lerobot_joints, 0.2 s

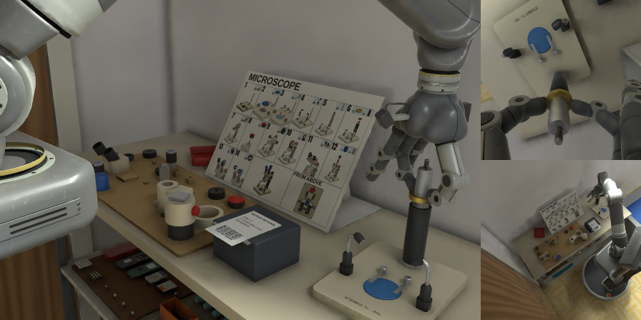R joints 28 43 -10 81 -9 66 -117, 590 -357 152, 1 1 -100, 52 85 1, 32, tips 0 -31 158, 30 103 173, 0 24 160, -30 100 175. Torso joints 732. Base. Camera -163 -633 473, 70 63 -34, 67 -74 1
{"j1.pos": 27.8, "j2.pos": 43.0, "j3.pos": -9.8, "j4.pos": 81.4, "j5.pos": -9.2, "j6.pos": 66.2, "j7.pos": -116.6, "grip.pos": 21, "thumb_x.pos": 0.0, "thumb_y.pos": -31.0, "thumb_z.pos": 158.3, "index_x.pos": 30.3, "index_y.pos": 103.3, "index_z.pos": 173.3, "middle_x.pos": 0.0, "middle_y.pos": 24.4, "middle_z.pos": 160.0, "ring_x.pos": -30.3, "ring_y.pos": 99.7, "ring_z.pos": 174.7, "t1.pos": 731.5, "forward.pos": 0.0, "left.pos": 0.0, "turn_left.pos": 0.0}

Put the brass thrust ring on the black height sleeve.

{"j1.pos": 27.9, "j2.pos": 43.6, "j3.pos": -9.5, "j4.pos": 82.0, "j5.pos": -8.6, "j6.pos": 64.5, "j7.pos": -116.1, "grip.pos": 11, "thumb_x.pos": 0.0, "thumb_y.pos": -24.7, "thumb_z.pos": 155.6, "index_x.pos": 30.3, "index_y.pos": 108.8, "index_z.pos": 169.6, "middle_x.pos": 0.0, "middle_y.pos": 16.1, "middle_z.pos": 156.5, "ring_x.pos": -30.3, "ring_y.pos": 99.4, "ring_z.pos": 174.8, "t1.pos": 731.6, "forward.pos": 0.0, "left.pos": 0.0, "turn_left.pos": 0.0}
